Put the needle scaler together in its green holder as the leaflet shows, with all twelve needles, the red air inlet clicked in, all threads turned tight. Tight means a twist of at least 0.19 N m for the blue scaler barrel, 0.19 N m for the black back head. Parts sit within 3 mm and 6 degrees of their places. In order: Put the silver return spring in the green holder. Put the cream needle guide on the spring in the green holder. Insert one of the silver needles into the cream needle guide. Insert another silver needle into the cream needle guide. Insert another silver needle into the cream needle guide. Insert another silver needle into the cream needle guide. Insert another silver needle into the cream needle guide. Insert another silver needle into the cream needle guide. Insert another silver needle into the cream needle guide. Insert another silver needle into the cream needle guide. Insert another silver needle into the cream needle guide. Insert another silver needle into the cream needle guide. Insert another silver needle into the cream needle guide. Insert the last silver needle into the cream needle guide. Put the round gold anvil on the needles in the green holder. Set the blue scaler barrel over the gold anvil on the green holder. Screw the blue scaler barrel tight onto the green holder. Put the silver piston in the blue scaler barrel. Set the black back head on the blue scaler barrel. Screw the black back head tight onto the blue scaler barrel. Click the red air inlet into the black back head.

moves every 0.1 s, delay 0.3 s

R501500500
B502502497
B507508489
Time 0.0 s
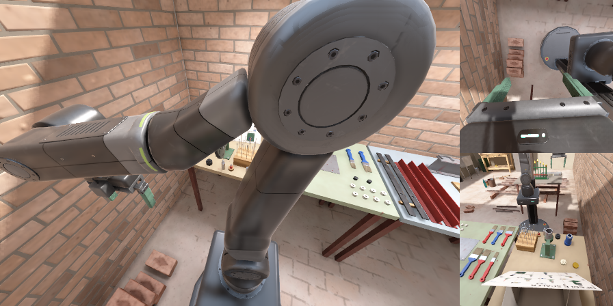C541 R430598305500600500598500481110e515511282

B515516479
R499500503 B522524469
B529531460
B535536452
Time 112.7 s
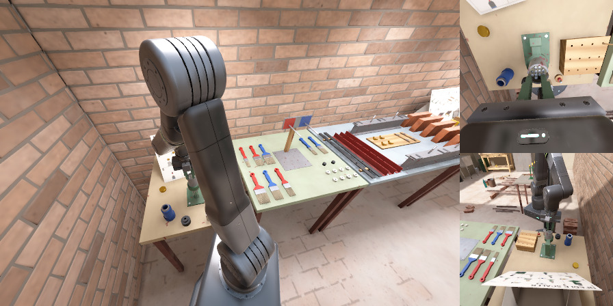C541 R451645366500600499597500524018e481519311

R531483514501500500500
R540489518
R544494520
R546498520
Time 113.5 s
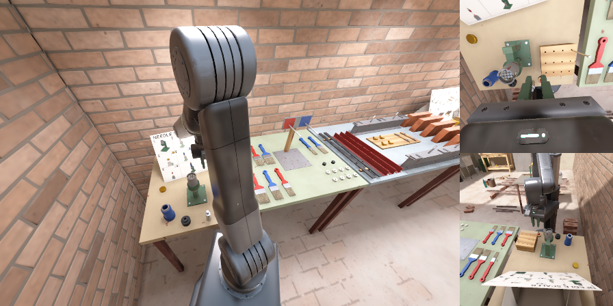C541 R473636376500600500597500524018e493516310

R541515519501500500500
R531520514
R520522508501500499500
R510520503
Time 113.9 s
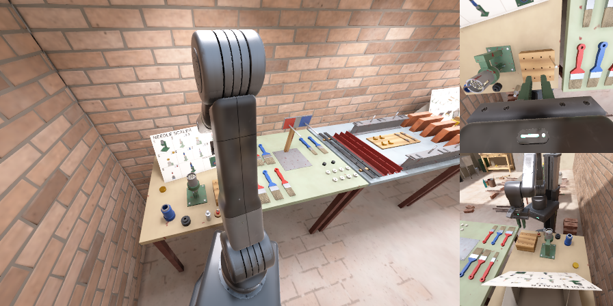C541 R493639385500600501597499524018e497517317

R503516500
R500509499
hold
hold
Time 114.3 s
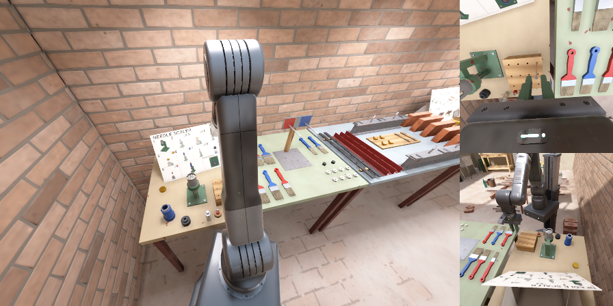C542 R502648390501600502597499524018e499521326

R500500499500500500482
hold
hold
hold
hold
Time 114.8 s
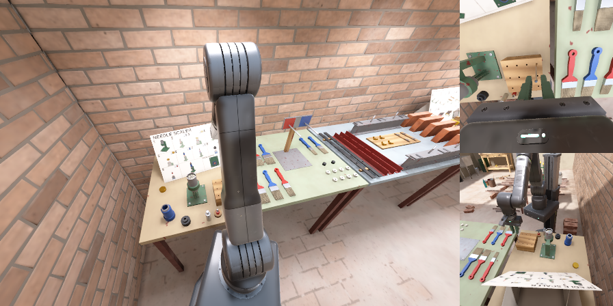C542 R502651390501600502597499524018e498522328

hold
hold
hold
hold
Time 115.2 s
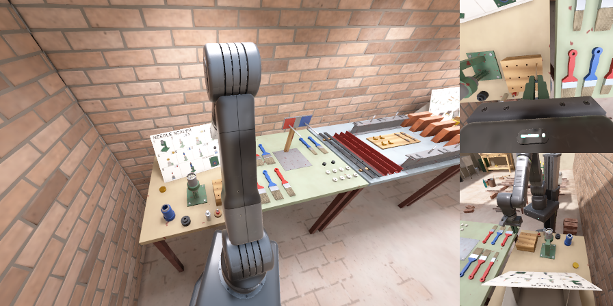C542 R502651390501600502597499524005e498522328

hold
R500499499
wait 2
R500484499
R500468499
R501459499
R500457499
R493458496
R485462492
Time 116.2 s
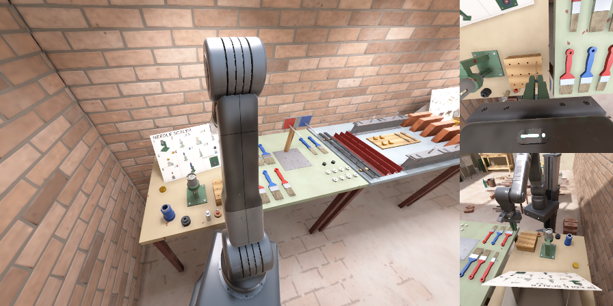C542 R502642390501600502597499524005e499520324

R475464487499500500500
R467464484
R462466481
R460469480499500501500
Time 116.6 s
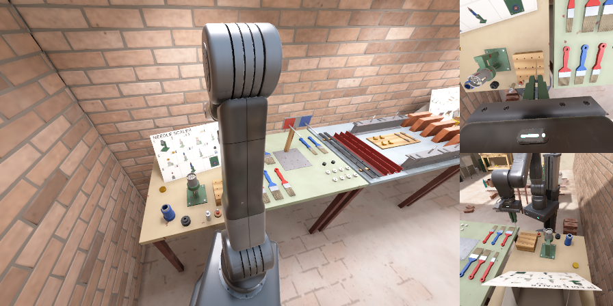C542 R497624388501600502597498524005e501515311

R459471480
R458474479
R456476478
R456480479499500501500
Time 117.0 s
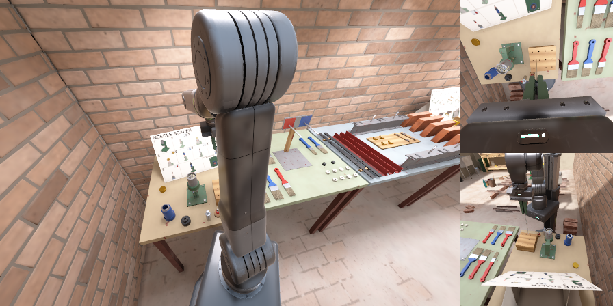C541 R481610380501600501597499524005e501512299

R459486481
R464494483
R477503489
R489509494
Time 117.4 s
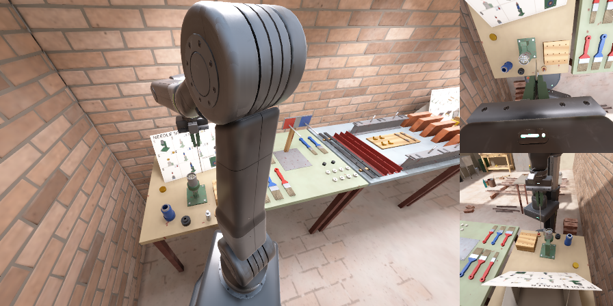C541 R462600371501600500597499524005e501511293

R497508498
hold
R501501500
hold
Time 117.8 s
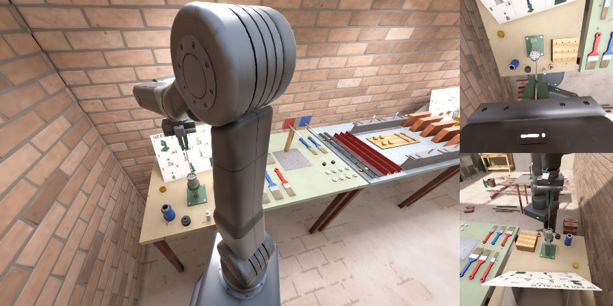C541 R453601366500600500597500524005e499512293

hold
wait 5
R501501500
R501503500
R501505500
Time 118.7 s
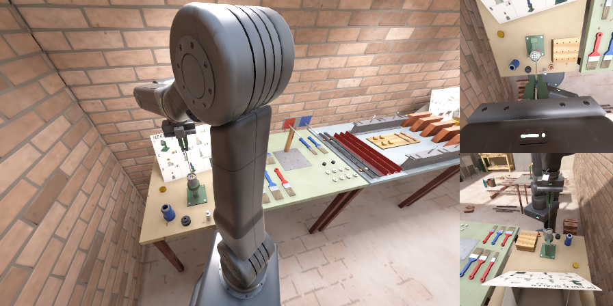C541 R453602366500600500597500524005e499512293

R501505500
R501505499
R501505499
R500505500
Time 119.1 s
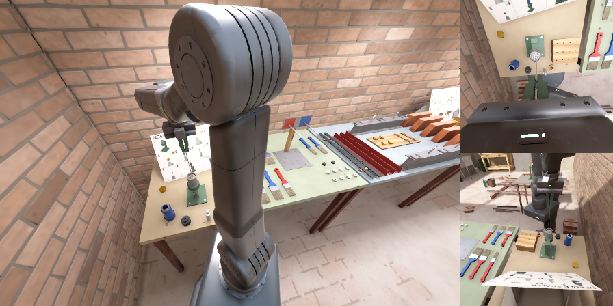C541 R453604367500600500597500524005e498512293

R500505500
R501504500
hold
hold
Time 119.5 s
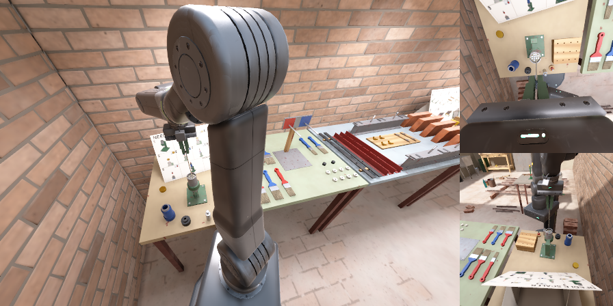C541 R453606367500600500597500524005e498512294

R501510499
R501523499
R501534500
R501541500
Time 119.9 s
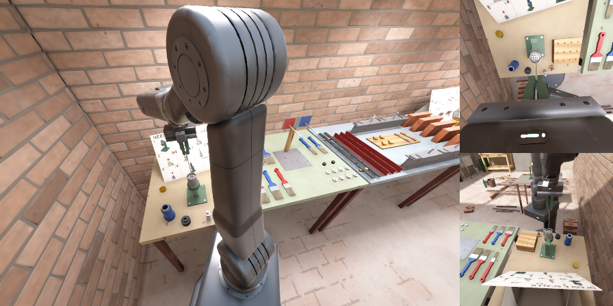C541 R453607367500600500597500524005e497512295

R500545499
R500545499
R501542499
R501538500
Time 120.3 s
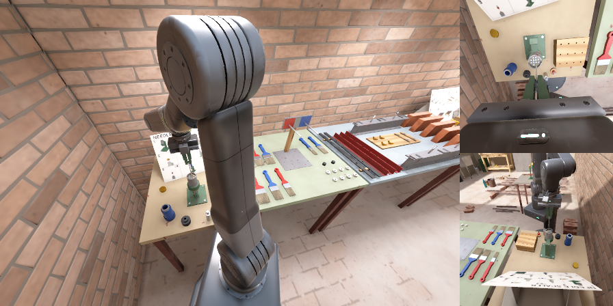C541 R453624367500600500597500524005e493513299

R501529500
R501518499500500500513
R501508499
hold
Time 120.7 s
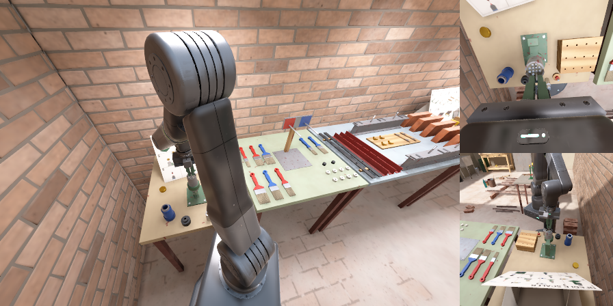C541 R453642367500600500597500524005e484517308

hold
hold
hold
hold
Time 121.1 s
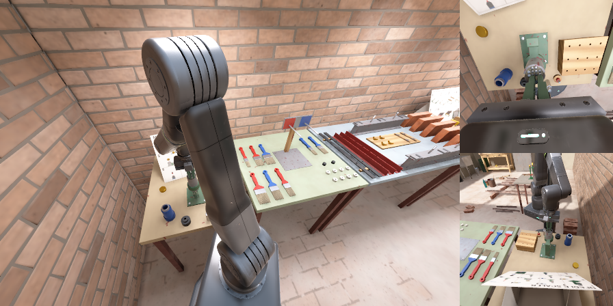C541 R453645366500600500597500524005e482518311

hold
hold
hold
hold
hold
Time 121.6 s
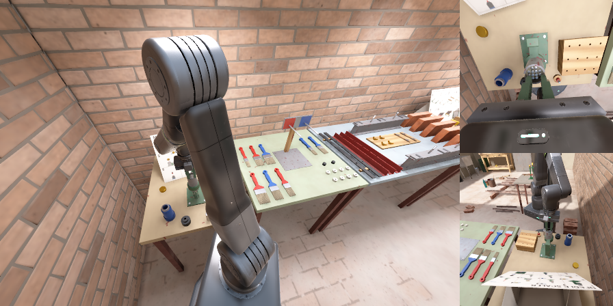C541 R453645366500600500597500524018e482518311

R498491500500500500539
R493484502
R481485506
R469492510
R459501513
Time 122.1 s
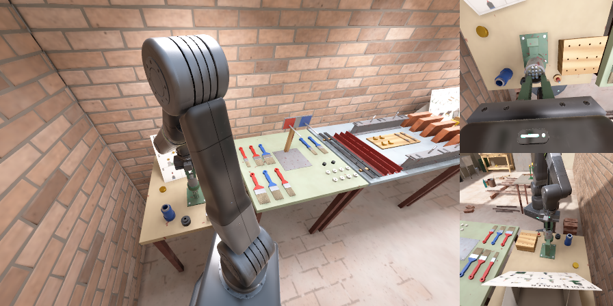C542 R452644367500600500597500524018e482518310

R454508514
R454515514
R456519513
R458524512
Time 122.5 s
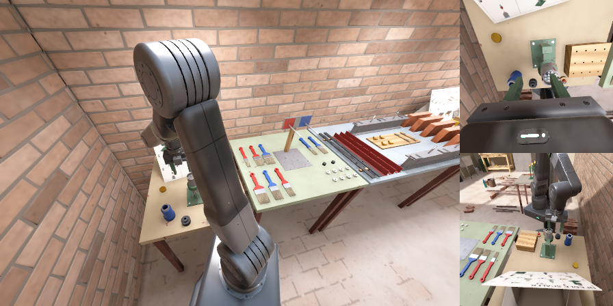C541 R439640371500600500597500524057e477520313

R460527512
R463532511
R467535510
R471539509
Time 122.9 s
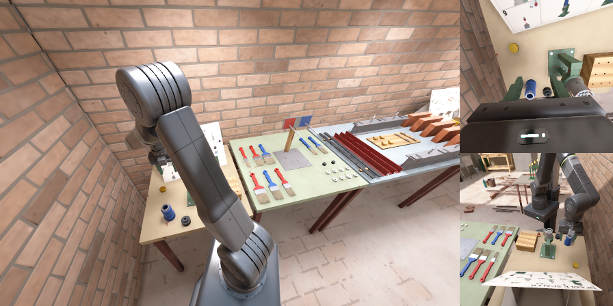C541 R419648377501600499597499524057e462530321

R475542508501500501500
R482545505
R489543503
R495533501
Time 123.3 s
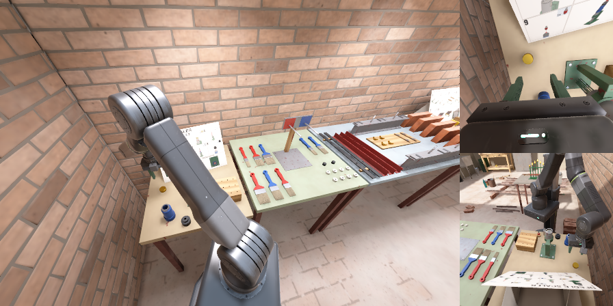C542 R404664381501600499597499524057e448543328

R498520500
R500510499
R501504499
hold
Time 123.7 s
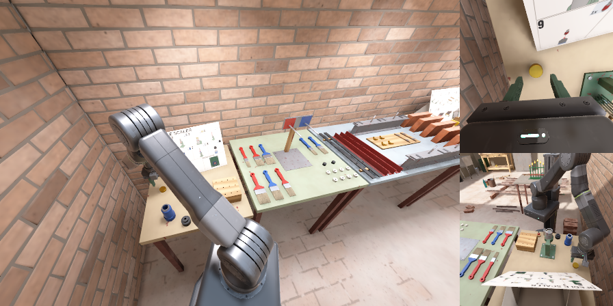C542 R398682383501600500597500524057e439556334

hold
R501508498
R502518497
R501519498
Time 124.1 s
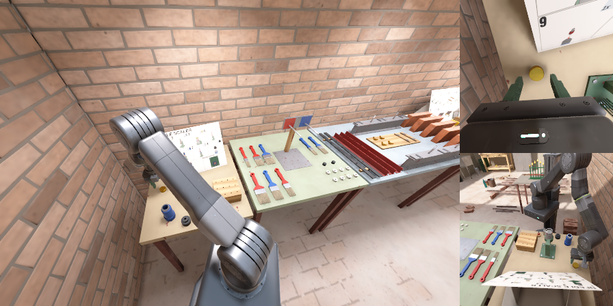C542 R398685383500600500597500524057e437558334

R501515499
R501508499
hold
hold
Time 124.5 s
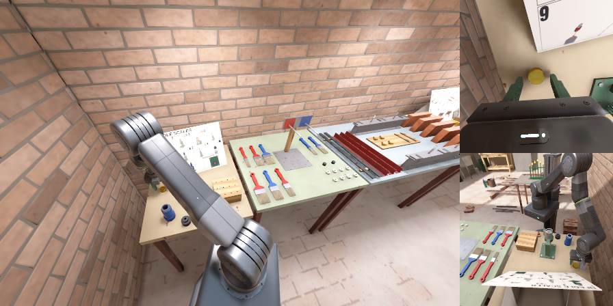C542 R398691383500600500597500524057e435562336

R501499499500500500460
R501499500500500500460
R501499500500500500460
hold
R500499499
R500499499500500500460
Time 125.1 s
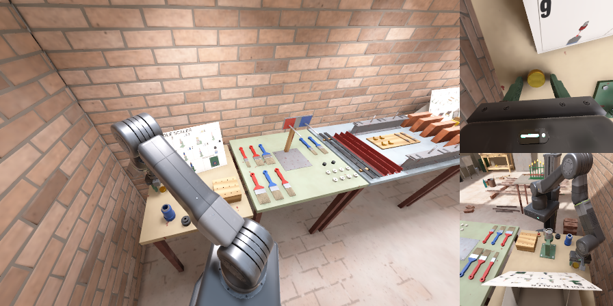C542 R398693383500600500597500524057e435563336

R501499499500500500490
R501499499500500500490
R501499499500500500490
hold
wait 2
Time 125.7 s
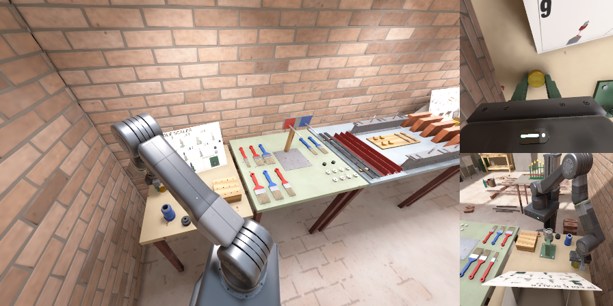C542 R398693383500600500597500524035e435563336

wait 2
R501485500
R503469499501500501500
R510457497502500501500
R518452495503500501500
R525452493503500501500
R530454492503500500500
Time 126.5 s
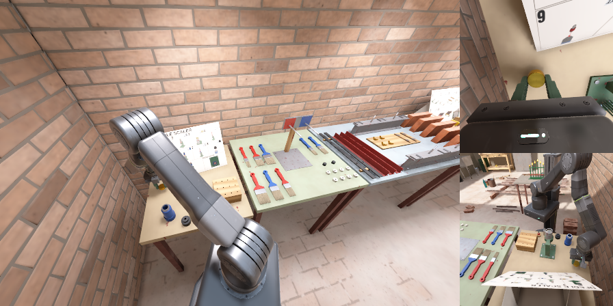C542 R400685382500600501597500524035e437559334

R533457491503500500500
R535459491503500500500
R537461490503500500500
R538463490503500501500
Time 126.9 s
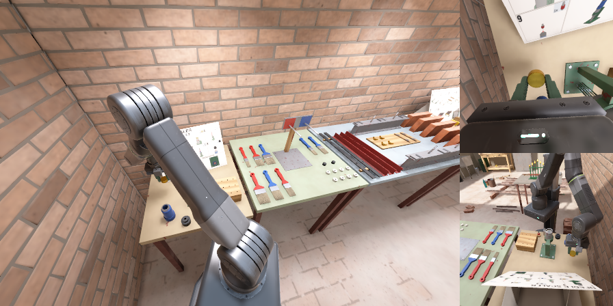C542 R411665379498600505597500524035e449541327

R540464489503500501500
R542466489503500500500
R543471488503500500500
R543476488503500500500
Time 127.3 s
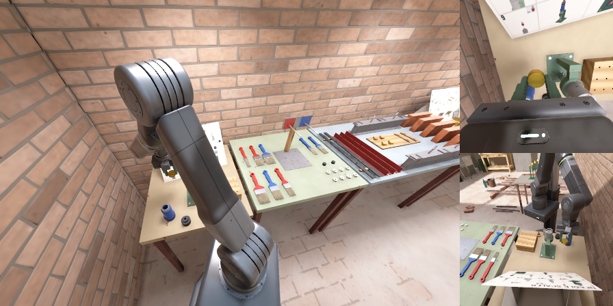C542 R427648375497599510597501524035e465527317

R538487489
R529499491
R517509495
R508512498
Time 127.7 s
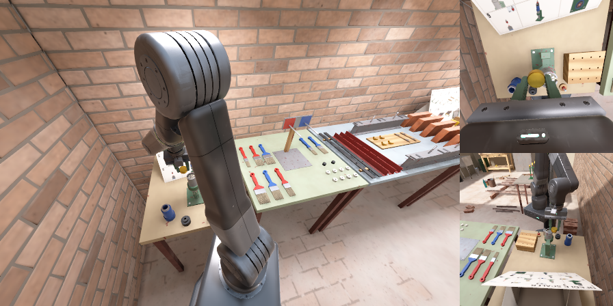C541 R445637370496599515597500525035e483517306

R503509499
R501504500
R501501500
hold
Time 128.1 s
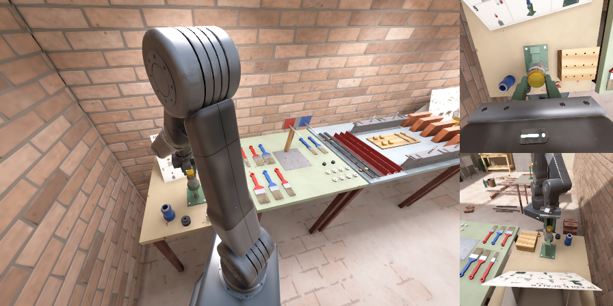C541 R451640369497599515597500525035e486516305

R501499499
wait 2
R501501499
R501504499
R501505499
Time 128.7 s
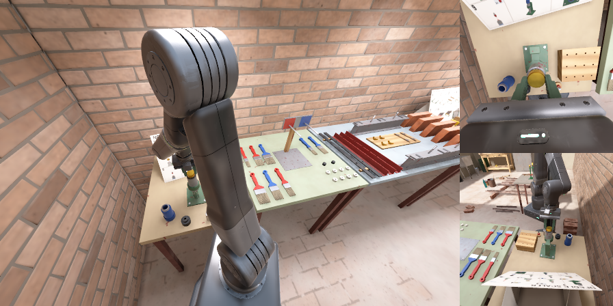C541 R451641369497599515597499525035e485516306

R501504499
R501502498
R501502498497500500500
R501502499493500499500
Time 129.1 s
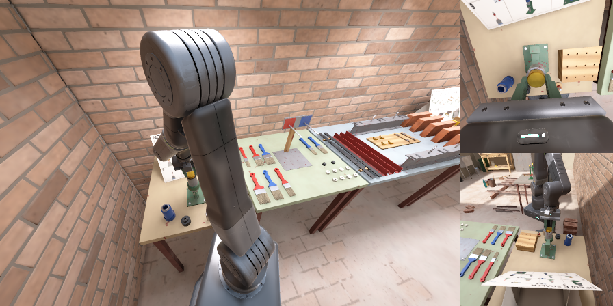C541 R451643368497599515597499525035e484516306

R501502500491500498500
R501502501491500497500
R501501501493500498500
hold
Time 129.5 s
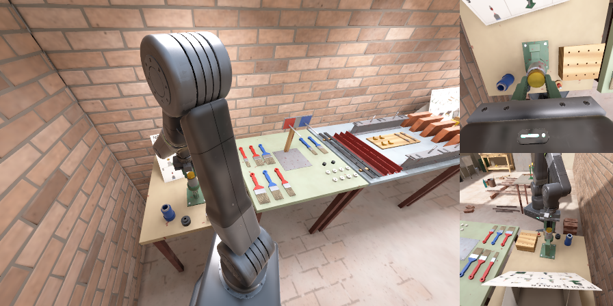C542 R451645368498600508597500525035e483517308

hold
R501499499501500500512
hold
hold
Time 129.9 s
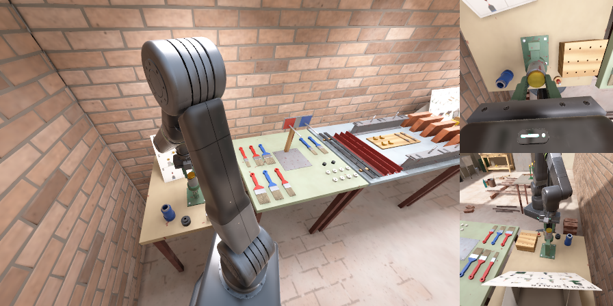C542 R451645368500600499597500525035e481519313

hold
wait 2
R500489498500500500519
R497479496
R489477490
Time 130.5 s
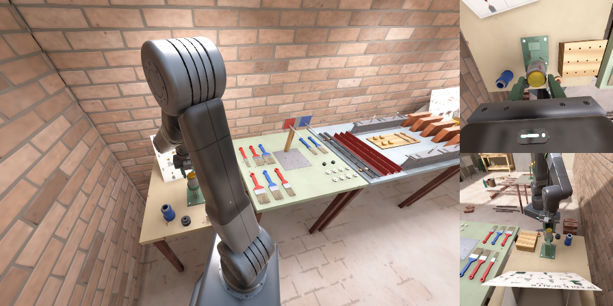C541 R451645368500600500597499525047e481519312

R480483482
R471493474
R465503469
R463513468
